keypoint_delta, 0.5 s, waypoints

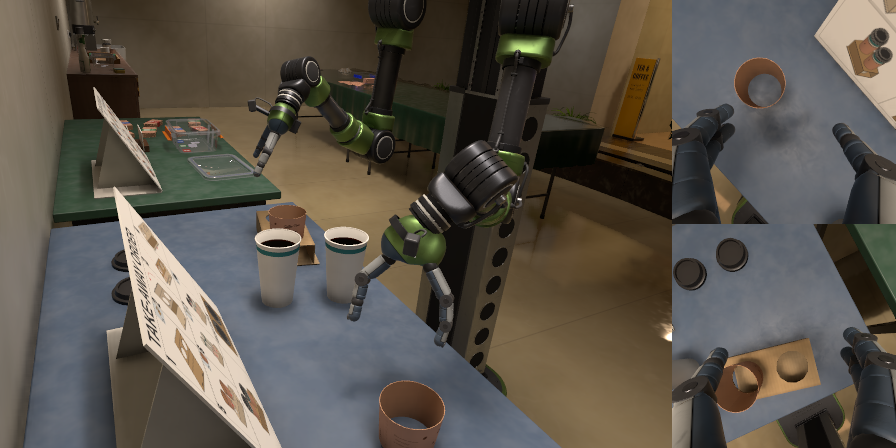R -165 317 1091, -42 91 -4, -10 0 100, 126, tips 0 -72 146, 12 72 146, -12 71 146. L 112 383 550, -14 91 -38, -94 0 34, 109, tips 0 64 145, 12 -62 147, -12 -62 147. Base. Camera 520, 3 39 92, 100 -6 0

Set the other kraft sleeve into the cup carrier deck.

R500500500t500499500i500500500m500500500 L520536426495498500502498493t500500500i500500500m500500500 B500500500
